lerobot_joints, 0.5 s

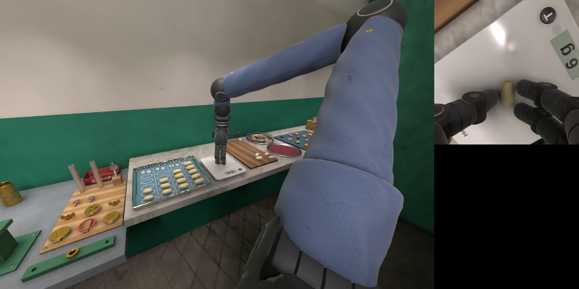R joints 11 133 -18 121 -63 33 4, 457 -653 43, 0 0 -100, -41 91 0, 19, tips 0 -21 177, 15 20 178, -15 20 178. Torso joints 373. Base. Head -56 22. Camera 104 -84 406, 51 -77 -38, -83 -56 0
{"j1.pos": 11.3, "j2.pos": 132.6, "j3.pos": -18.4, "j4.pos": 120.9, "j5.pos": -63.3, "j6.pos": 32.7, "j7.pos": 3.6, "grip.pos": 12, "thumb_x.pos": 0.0, "thumb_y.pos": -21.2, "thumb_z.pos": 177.1, "index_x.pos": 15.2, "index_y.pos": 20.0, "index_z.pos": 178.3, "middle_x.pos": -15.2, "middle_y.pos": 19.8, "middle_z.pos": 178.3, "t1.pos": 373.3, "forward.pos": 0.0, "left.pos": 0.0, "turn_left.pos": 0.0, "pan.pos": -56.2, "tilt.pos": 22.2}

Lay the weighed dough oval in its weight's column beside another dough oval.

{"j1.pos": 11.7, "j2.pos": 132.5, "j3.pos": -18.9, "j4.pos": 121.0, "j5.pos": -63.3, "j6.pos": 32.5, "j7.pos": 3.4, "grip.pos": 0, "thumb_x.pos": 0.0, "thumb_y.pos": -12.3, "thumb_z.pos": 175.0, "index_x.pos": 15.2, "index_y.pos": 14.0, "index_z.pos": 177.2, "middle_x.pos": -15.2, "middle_y.pos": 12.7, "middle_z.pos": 177.6, "t1.pos": 373.3, "forward.pos": 0.0, "left.pos": 0.0, "turn_left.pos": 0.0, "pan.pos": -56.1, "tilt.pos": 22.2}
